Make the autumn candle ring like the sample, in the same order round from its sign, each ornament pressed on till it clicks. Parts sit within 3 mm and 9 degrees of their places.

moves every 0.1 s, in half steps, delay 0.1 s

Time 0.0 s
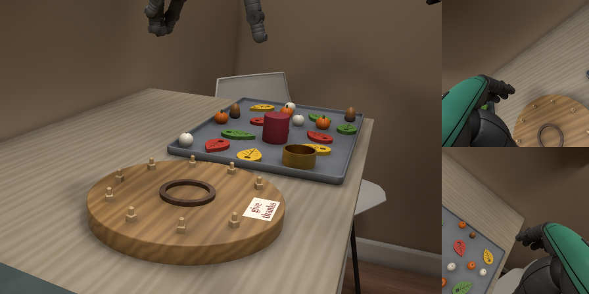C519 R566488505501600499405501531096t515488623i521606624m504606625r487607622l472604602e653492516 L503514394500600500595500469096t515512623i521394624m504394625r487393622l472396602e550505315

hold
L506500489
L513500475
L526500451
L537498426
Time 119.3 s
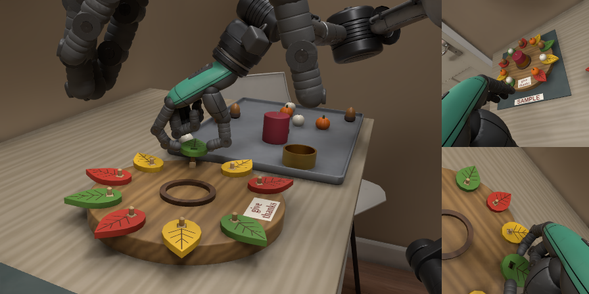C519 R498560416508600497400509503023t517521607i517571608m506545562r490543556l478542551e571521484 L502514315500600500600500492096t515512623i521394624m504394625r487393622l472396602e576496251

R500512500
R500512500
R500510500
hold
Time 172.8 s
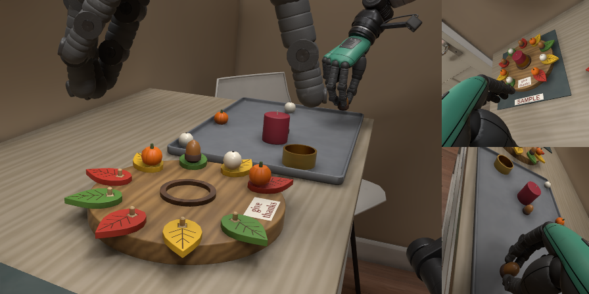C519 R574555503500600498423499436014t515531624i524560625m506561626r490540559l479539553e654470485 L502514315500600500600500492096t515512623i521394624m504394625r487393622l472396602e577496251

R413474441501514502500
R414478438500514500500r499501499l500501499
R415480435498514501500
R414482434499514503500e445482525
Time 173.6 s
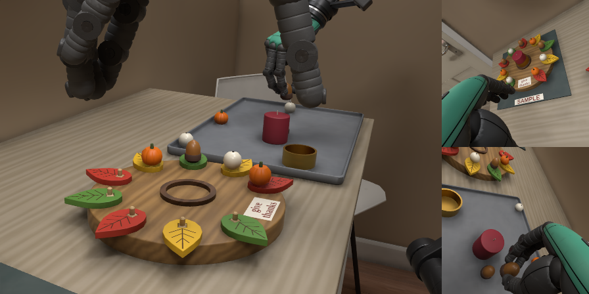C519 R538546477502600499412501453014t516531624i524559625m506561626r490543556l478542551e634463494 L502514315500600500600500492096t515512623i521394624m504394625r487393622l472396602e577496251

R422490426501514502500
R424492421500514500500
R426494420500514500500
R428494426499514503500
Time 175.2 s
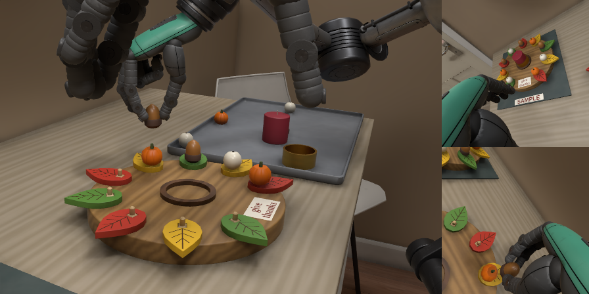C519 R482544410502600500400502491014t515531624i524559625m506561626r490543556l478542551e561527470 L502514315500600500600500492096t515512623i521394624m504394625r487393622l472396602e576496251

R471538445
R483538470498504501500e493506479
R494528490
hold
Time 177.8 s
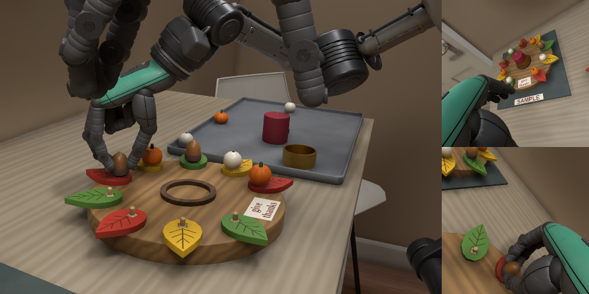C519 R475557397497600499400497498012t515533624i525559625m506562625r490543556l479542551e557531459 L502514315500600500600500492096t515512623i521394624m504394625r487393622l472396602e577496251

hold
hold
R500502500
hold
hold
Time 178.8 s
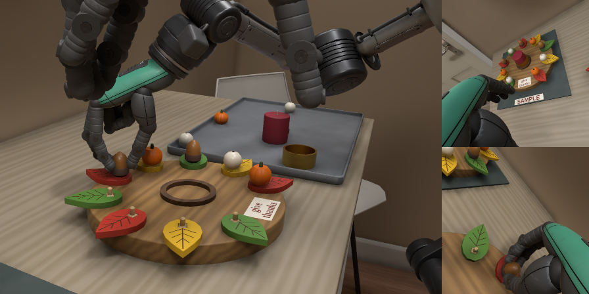C519 R475557397498600500400498497013t515532624i524559625m506562626r490543556l478542550e557531459 L502514315501600500600499492096t515512623i521394624m504394625r487393622l472396602e577496251

Rt502516495
Rt501515495i499493497m500491496
Rt501507498i499497499m500496498
R503498501t500500499i499500500m500501500
R503488501t500499500i500501500
R502474504
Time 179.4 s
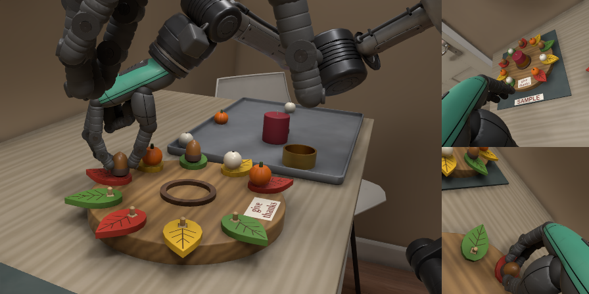C519 R475556397498600500400498497016t515530624i524561626m506562626r490543556l478542550e557531459 L502514315500600500600500492096t515512623i521394624m504394625r487393622l472396602e577496251

R509458518500498500500t500499500i500500499m500501500
R522448537500496500500t500497500i500505500m500503500r500499502l500499501
R535452559500494500500t500492500i500510500m500508499r500498504l500499503
R546466576499492498500i500509500m500508499r500497505l501498506
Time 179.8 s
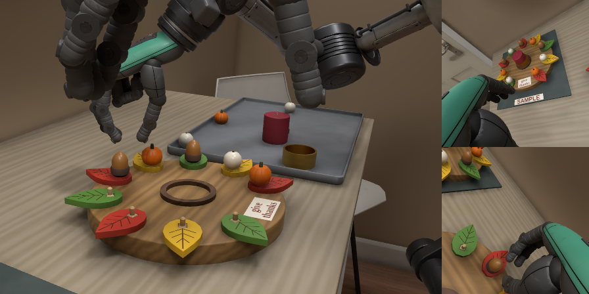C519 R478547402498600499400498495021t515528624i524564625m506565626r490542557l478541551e557529463 L502514315501600500600500492096t515512623i521394624m504394625r487393622l472396602e577496251

R554480588499490498500r500499506l500499504
R555490592499488498500m500502500r500499504
R555496592501488497500r500500504l500500502e579472582
R555500592501488497500
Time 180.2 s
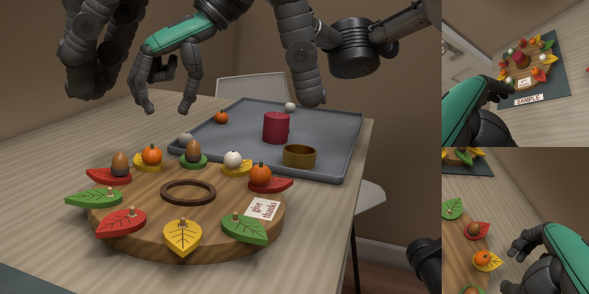C519 R489543421498600499401498487034t515522624i524571625m506572625r490540563l478540556e570527479 L502514315501600500600500492096t515512623i521394624m504394625r487393622l472396602e577496251

R555502592499488498500r500500502
R555506592499490498500l500500502
R553506593501490497500
R553508593501490497500
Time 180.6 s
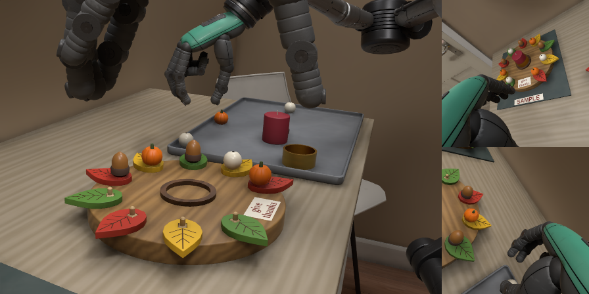C519 R501544441499600499402499479034t515522624i524571625m506572625r490540566l478540558e590517495 L502514315501600500600500492096t515512623i521394624m504394625r487393622l472396602e577496251

R553508586499490498500l501499501
R549506577500488500500e573322520 Le498500501
R546506576502488499500e557332496
R548506586499492498500e553368481
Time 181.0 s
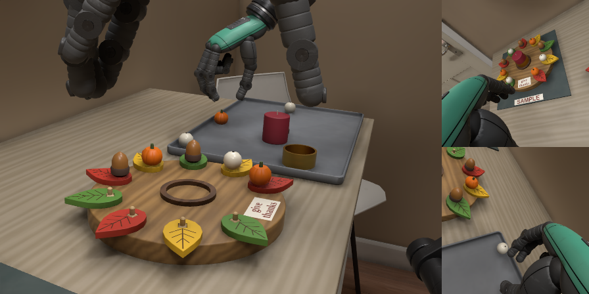C519 R512546458499600499404499471034t515522624i524571625m506572625r490540566l479539560e608487503 L502514316500600500600500492096t515512623i521394624m504394625r487393622l472396602e577496251

R551508592499492498500e549414478
R552510595500490500500e553454482
R556514594500490500500
R555514592500490500500
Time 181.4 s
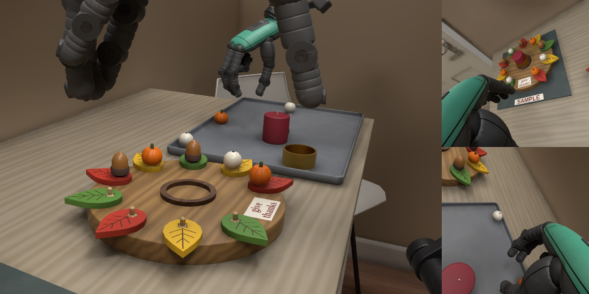C519 R523548477499600498407499464034t515522624i524571625m506572625r490540566l479539560e619466499 L502514315500600500600500492096t515512623i521394624m504394625r487393622l472396602e577495251

R554514590501488497500
R554516588501488497500
R554516588501488497500
R554518588502488499500
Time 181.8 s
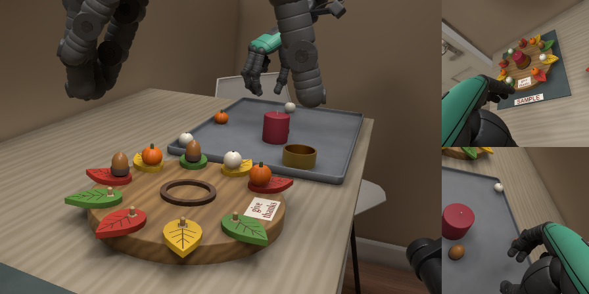C519 R534551496499600498410499457034t515522624i524571625m506572625r490540566l479539560e629468498 L502514315500600500600500492096t515512623i521394624m504394625r487393622l472396602e577496251

R554520588500488500500
R551520587499488498500
R545520577501490497500
R534516555502492499500
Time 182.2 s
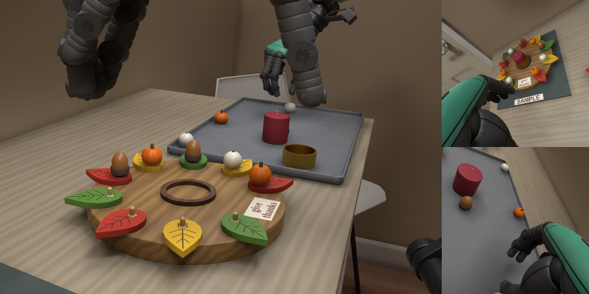C519 R545555515499600497414498450034t515522624i524571625m506572625r490540566l479539560e633473498 L502514315500600500600500492096t515512623i521394624m504394625r487393622l472396602e577495251

R522510537
R511504517
hold
hold
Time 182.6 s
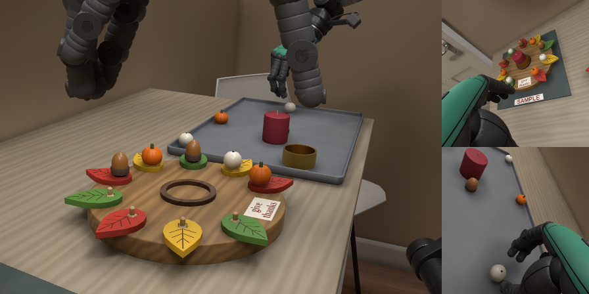C519 R549557522499600498415498447034t515522624i524571625m506572625r490540566l479539560e632475498 L502514315500600500600500492096t515512623i521394624m504394625r487393622l472396602e577496251

hold
R503516497
R508532494
R507536495
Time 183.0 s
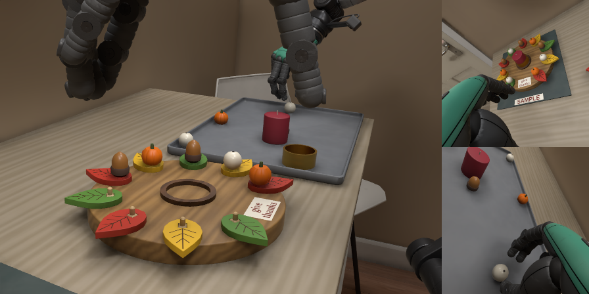C519 R550559521499600498415498447034t515522624i524571625m506572625r490540566l479539560e632475498 L502514315500600500600500492096t515512623i521394624m504394625r487393622l472396602e577496251

R502532499t500502500i500499500m500498500
R500520500t500504500i500496500m500495500
R500508500t500504500
R500502500t500504500i500496500m500495500
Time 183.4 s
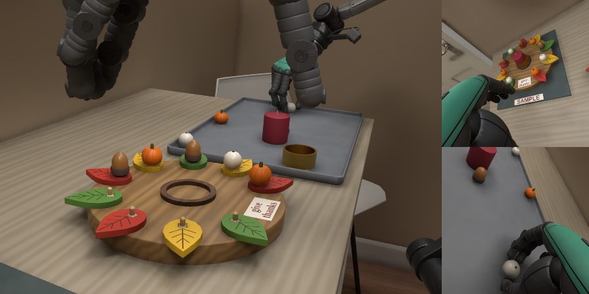C519 R550565521499600498415498447029t515525624i524568625m506568625r490540566l479539560e631477499 L502514316500600500600500492096t515512623i521394624m504394625r487393622l472396602e577496251

Rt500504500i500496500m500495500
Ri500496500m500495500
R500500500t500499500i500496500m500501500
Rt500501500i499500500m500499500
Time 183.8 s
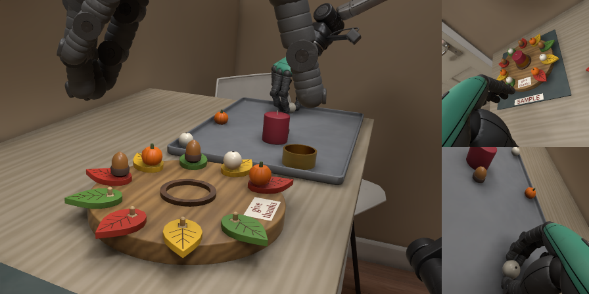C519 R550565521499600498415498447022t515527624i524564625m506564626r490540566l479539560e631477499 L502514315500600500600500492096t515512623i521394624m504394625r487393622l472396602e577496251

Rt500506499i499500500m500497499r500500499l500500499
R499498498t501508499i499499500m500496499r500500497l500500497
R495488493t500506499m500497499
R485476485502502499500i500497499r500500497l501500497
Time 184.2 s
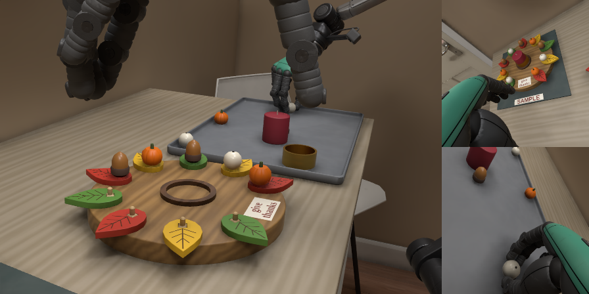C519 R550565521499600498415498447021t515528624i524565626m506564626r490540564l479539558e631477499 L502514315500600500600500492096t515512623i521394624m504394625r487393622l472396602e577496251

R468470465501504497500t500507498m500496498r500500497
R450468447501506497500r500500497l501501498
R438470433501508497500t500509498i499496499m500495498r500500497l500501498
R431472422500510500500r500500497l500500498
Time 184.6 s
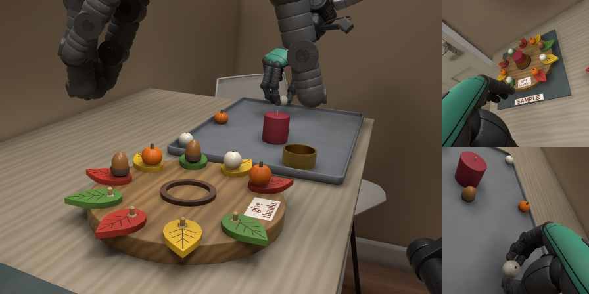C519 R542559512501600499413501450021t515528624i524564625m507564625r491540561l479539555e630475499 L502514315500600500600500492096t515512623i521394624m504394625r487393622l472396602e577496251

R432476418500510500500l500500498
R433478415502510499500t501510498r499501498l500501498
R433480415501510497500m499494499
R434482413499510498500i500496499l500501499e454510510
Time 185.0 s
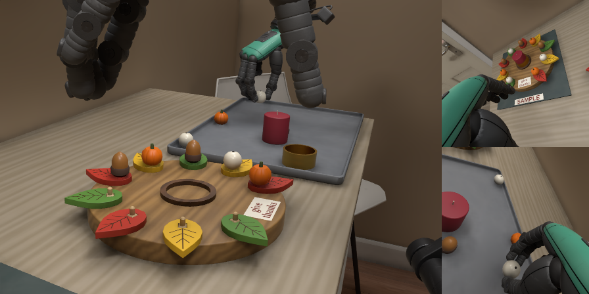C519 R528554495503600500410503457020t515529624i523564625m507564625r490540558l479540552e625473500 L502514315500600500600500492096t515512623i521394624m504394625r487393622l472396602e577496251

R437484411499510498500r500501499l500501499e453520511
R439486410499510498500m500494498e453546513
R439486410500512500500t500511497i499495499r500501499l500501499
R441486410502512499500r500502499
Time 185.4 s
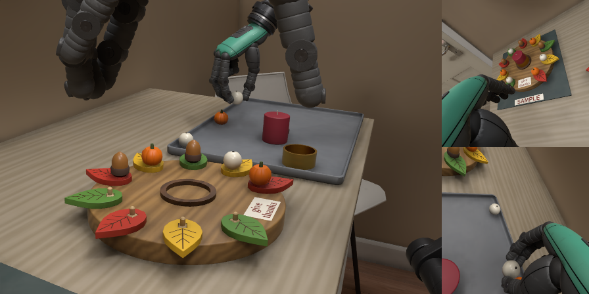C519 R515551476506600500407505463020t515529625i524564625m506563626r490541557l478541551e615479503 L502514315500600500600500492096t515512623i521394624m504394625r487393622l472396602e577495251

R445486408502512499500
R445486408502512499500
R446488405501510497500
R449490402501510497500m500494497
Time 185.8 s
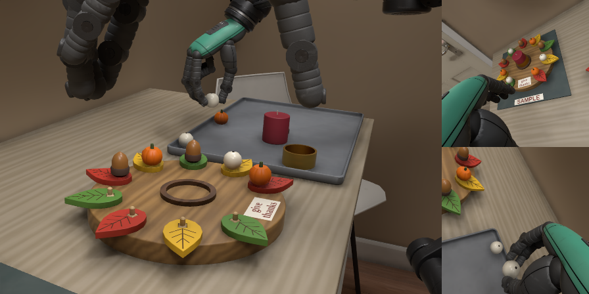C519 R503548456507600501404507472020t515529625i524564625m506563626r490543556l478542551e600499502 L502514315500600500600500492096t515512623i521394624m504394625r487393622l472396602e577495251

R451492401502510499500
R454492400500510500500t501512497
R456492399500510500500
R459494400501510497500e413526436
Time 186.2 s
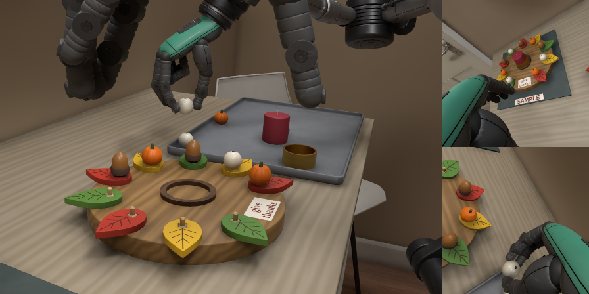C519 R492546435509600501403509479020t515529625i524564625m506563625r490543556l478542551e580514492 L502514315500600500600500492096t515512623i521394624m504394625r487393622l472396602e577495251

R461496399501510497500e416518433
R462498397500510500500e422514426
R464500396500510500500
R466500397499510498500
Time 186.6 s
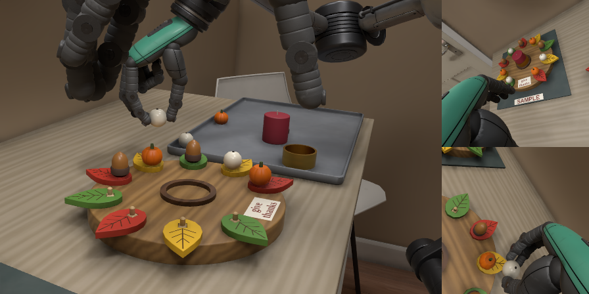C519 R484546413511599501402511487020t515529625i524564625m506563625r490543556l478542551e562519477 L502514315501600500600500492096t515512623i521394624m504394625r487393622l472396602e577496251

R471506397501510497500
R471512397502510499500
R475520407500508500500
R480530420500506500500
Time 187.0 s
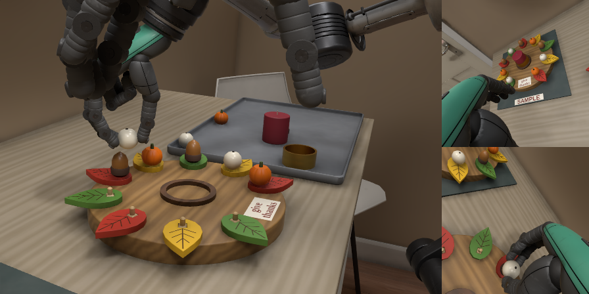C519 R477548391513599501401513494020t515529625i524564625m506563625r490543556l478542551e549520458 L502514315500600500600500492096t515512623i521394624m504394625r487393622l472396602e577496251

R488534449500504500500
R495530476498504501500
R500520494
hold
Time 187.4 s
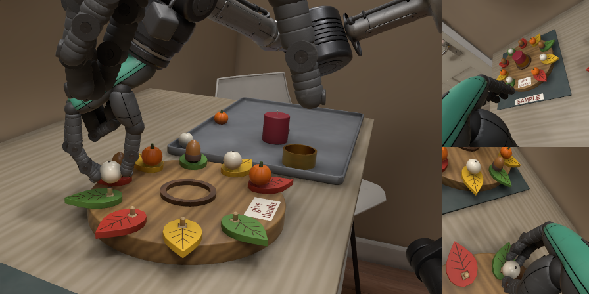C519 R475554382514599500401514497020t515529625i524564625m506563625r490543556l478542551e546522447 L502514315500600500600500492096t515512623i521394624m504394625r487393622l472396602e577496251

hold
hold
R501502502498500505500
R502504504493500516500e514510529
R503508503492500518500
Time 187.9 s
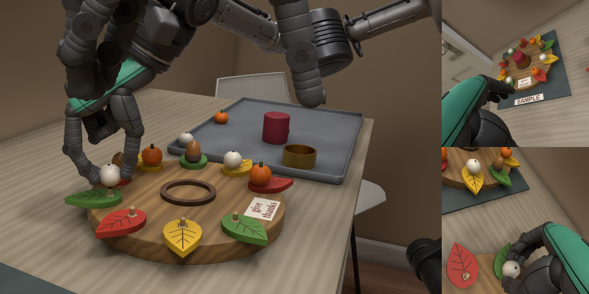C519 R475555382512599499401512497020t515529625i524564625m506563625r490543556l478542551e547523448 L502514315500600500600500492096t515512623i521394624m504394625r487393622l472396602e577496251

R503510501496500510500
R502508499
hold
hold
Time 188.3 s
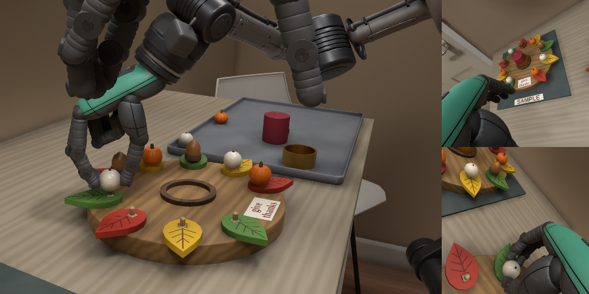C519 R475557382503600496400503497020t515529625i524564625m506563625r490543556l478542551e549525452 L502514316500600500600500492096t515512623i521394624m504394625r487393622l472396602e577496251

hold
Rt500514496i499494498m500493498
R500502500t501520493i499491497m500490496
R500506500t501516495i499493498m500492497
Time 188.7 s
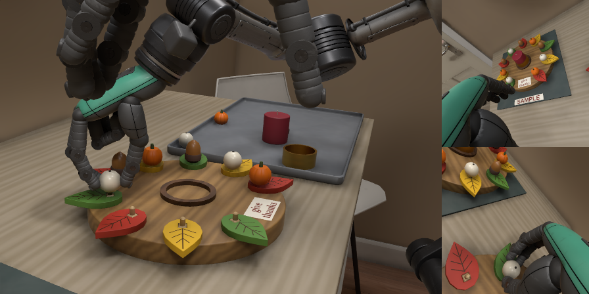C519 R475557382503600496400503497020t515529624i524563625m506563625r490543556l478542551e549525452 L502514315500600500600500492096t515512623i521394624m504394625r487393622l472396602e577496251

Rt501505499i500498500m500497499
R500500500t501499500i500501500m499500500
R500496500501500502500t500498500i500502500m500501500
R502494499t500498500i500502500m500502500
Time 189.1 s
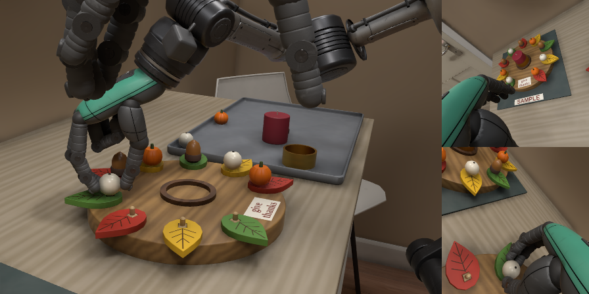C519 R475558382503600496400503497021t515528624i524564626m506564626r490543556l478542551e549525452 L502514315500600500600500492096t515512623i521394624m504394625r487393622l472396602e577496251

R502492499t500498500i500503500m500503500
R500488500503500501500t500504500i500497500m500499500r500497510l501497509
R500486500t500506500i500495500m500499500
R502488499503500501500t500506500i500495500
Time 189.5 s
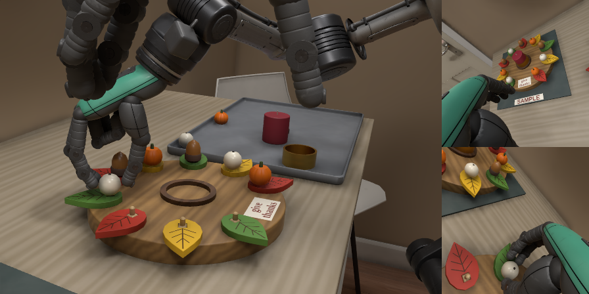C519 R475556382502600497400502497025t515527624i524566625m506566626r490542558l478541553e549524452 L502514315500600500600500492096t515512623i521394624m504394625r487393622l472396602e577496251

R502488499503500503500t500505500i500494500
R501488497t500505500i500495500
R501494497503500501500t500503500i500498500m500499500
R500502500t501511497i499495498m500492498r500500499l500500499
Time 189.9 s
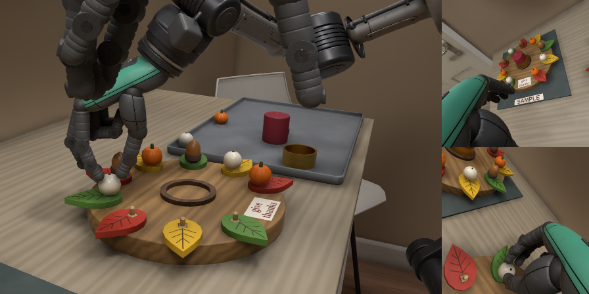C519 R475554382501600499400501497013t515534625i524558626m506565626r490540566l479539560e548524451 L502514315500600500600500492096t515512623i521394624m504394625r487393622l472396602e577496251

R501508502t500502500i500499500m500496500r500500501l501500500
R503510501m500495500r500500501l500500501
R504514500t500503499i499499500m500498499r500501500l500501500
R504518500r500500498l500500498
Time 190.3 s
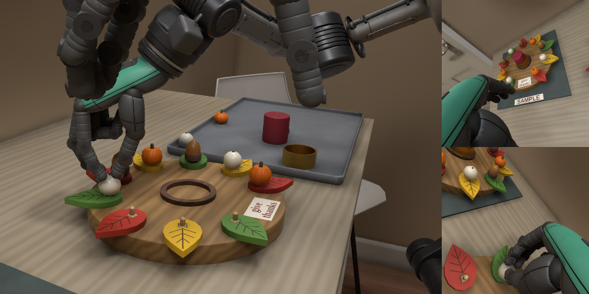C519 R475554382501600500400501497005t515538624i524556625m506561625r490540566l479539560e548524451 L502514315500600500600500492096t515512623i521394624m504394625r487393622l472396602e577496251

R506520500r500500497
R506524500r500500497l500500498
R507528501l500501498
R498500501499500498500i500497499
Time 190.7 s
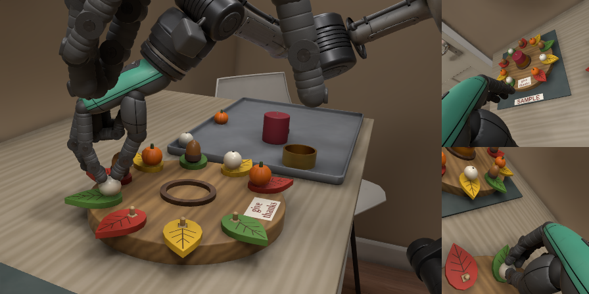C519 R475555382499600500400499497004t515540623i523557625m506562625r490540563l479539558e549524451 L502514315500600500600500492096t515512623i521394624m504394625r487393622l472396602e577496251

R498500501501500497500
hold
Rm500498500
hold
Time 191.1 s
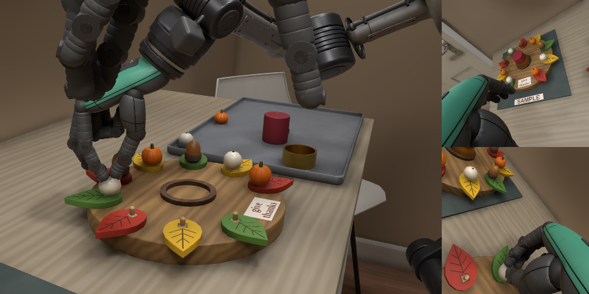C519 R475554382500600500400500497001t515541623i523554625m506560624r490541562l479540556e549524451 L502514315501600500600500492096t515512623i521394624m504394625r487393622l472396602e577496251

hold
R498498501501500497500
R499494503t500497500i500504500m500501500r500500501l500499501
R499492503t500490501i500510501m500506500r500500502l500500502
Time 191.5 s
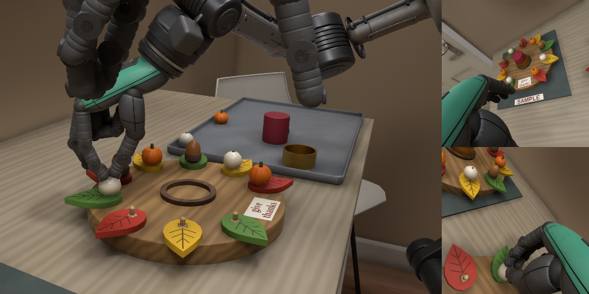C519 R475554382501600500400501497000t515541623i523554625m506559625r490540562l479540556e548524451 L502514315500600500600500492096t515512623i521394624m504394625r487393622l472396602e577496251

Rt500485502i500513501m500509501l500500502
R500500500r500500502l500500502
R502508499r500500502
R502518499
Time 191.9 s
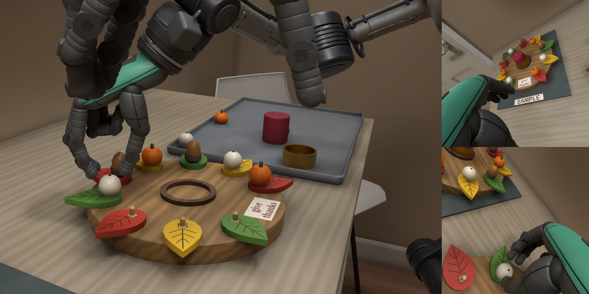C519 R475553382501600500400501497025t515527625i523567625m507567625r490540565l478540559e548523451 L502514315500600500600500492096t515512623i521394624m504394625r487393622l472396602e577496251

R500522500t500506500i500497500m500497500
R500520500t500507500i500495500m500495500
R500514500t500507500i500495500m500494500
R500508500t500501500i500495500m500499500
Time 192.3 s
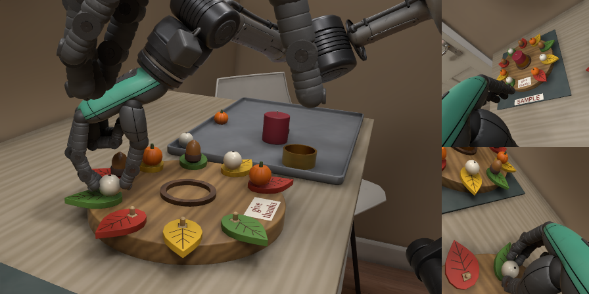C519 R475557382501600500400501497020t515529625i523564626m507565626r490540566l478539559e549525451 L502514315500600500600500492096t515512623i521394624m504394625r487393622l472396602e577496251

R500508500t500507498i500498499m500498499
Rt501513496i500496498m500495498r500500498l501500498
Rt502518494i499494498m499493497r500500497
Rr500500497l501500497
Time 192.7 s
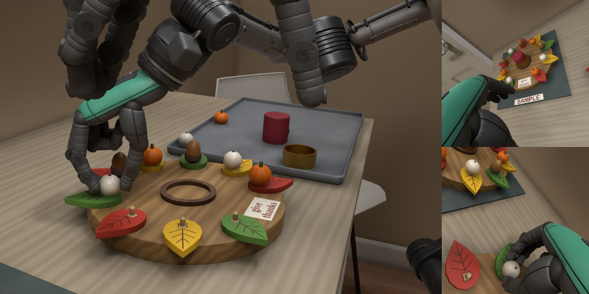C519 R475558382501600500400501497019t515530625i524563625m507564625r490540565l479540558e549525451 L502514315500600500600500492096t515512623i521394624m504394625r487393622l472396602e577496251

Rt502517495r500500497
Rr500500497l500500498
R500500500r500500497l500500498
R500494500
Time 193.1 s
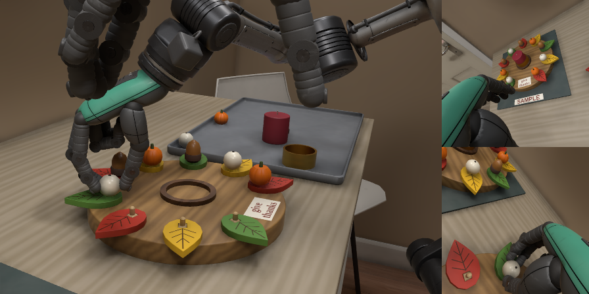C519 R475558382501600500400501497019t514530625i524563625m506564625r490540561l479540555e549525451 L502514315500600500600500492096t515512623i521394624m504394625r487393622l472396602e577496251

Ri499493498r500501497l500501498
hold
Rr500501498l500501498
hold
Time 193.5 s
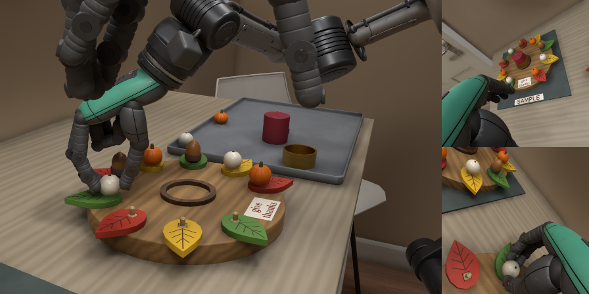C519 R475557382501600500400501497018t515530625i524563625m506564625r490541558l479541553e549525451 L502514315500600500600500492096t515512623i521394624m504394625r487393622l472396602e577496251

Rt502512496i499495498m500495498
Rt501504499i500498499m500498499
R498496501t500499500i500501500m500501500r500500501l500500501
R500484504t500499500i500502500
R503470512i500501500
R509458533t500499500i500502500m500502500
